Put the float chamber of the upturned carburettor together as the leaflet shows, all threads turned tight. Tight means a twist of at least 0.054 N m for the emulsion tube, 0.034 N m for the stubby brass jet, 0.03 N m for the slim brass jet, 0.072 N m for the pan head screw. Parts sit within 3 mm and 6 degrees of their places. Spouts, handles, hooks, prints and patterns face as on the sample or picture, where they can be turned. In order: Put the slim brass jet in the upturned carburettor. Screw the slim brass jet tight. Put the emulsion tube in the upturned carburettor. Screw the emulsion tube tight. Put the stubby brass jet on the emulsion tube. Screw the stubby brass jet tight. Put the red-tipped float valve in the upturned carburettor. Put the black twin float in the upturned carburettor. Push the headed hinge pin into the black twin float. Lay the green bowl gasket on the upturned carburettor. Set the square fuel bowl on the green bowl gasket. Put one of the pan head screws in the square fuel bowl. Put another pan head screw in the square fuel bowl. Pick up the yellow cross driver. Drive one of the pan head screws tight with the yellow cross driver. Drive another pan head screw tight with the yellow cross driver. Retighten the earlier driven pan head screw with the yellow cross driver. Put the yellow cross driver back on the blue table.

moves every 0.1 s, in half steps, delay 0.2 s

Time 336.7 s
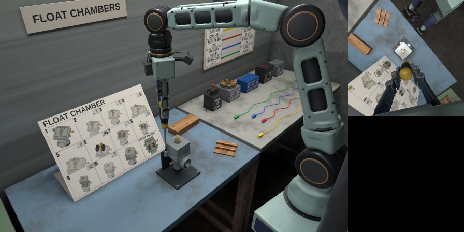C531 R491606434499600500529500404031e575537406

hold
R502506499500514500500
R502510499500528500500
R502510499500524500500
hold
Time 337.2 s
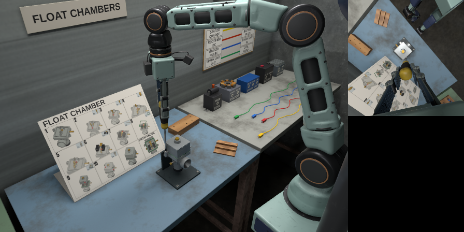C531 R491606434499600501522501402031e575537405

hold
R498510501499524498500
R498510501499536498500
R501510502499528498500
R501510502
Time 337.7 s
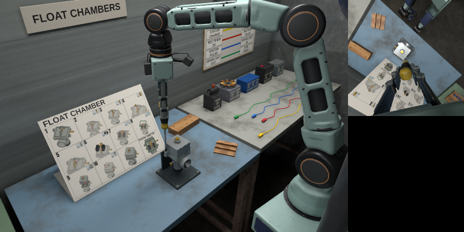C531 R491606434499600501508501400031e575537405

hold
hold
R501510502500524500500
R501510502500536500500
R500510500499528498500
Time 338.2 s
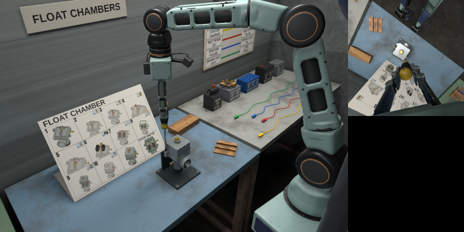C531 R491606434499600501500501400031e575537405

R500510500499516498500
R501510502
hold
R501510502497506499500
R501508502499494498500
